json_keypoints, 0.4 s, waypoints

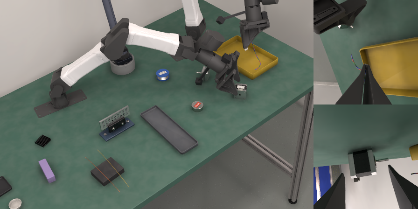R 397 277 42, 58 61 -55, -73 69 0, 75. L 303 384 127, 38 -11 -92, -86 31 -40, 4. Camera 1471 -548 1190, -67 31 -67, 48 87 -8
{"right": {"points": [327.8, 204.0, 107.5, 431.2, 244.3, 41.9, 362.6, 309.5, 42.0]}, "left": {"points": [257.7, 397.3, 237.5, 293.3, 387.3, 122.7, 313.7, 380.0, 132.1]}}

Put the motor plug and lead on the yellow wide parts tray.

{"right": {"points": [317.1, 179.1, 139.2, 413.2, 220.2, 63.7, 340.6, 280.7, 63.4]}, "left": {"points": [196.3, 408.0, 226.1, 243.8, 403.3, 115.5, 260.5, 397.4, 124.7]}}
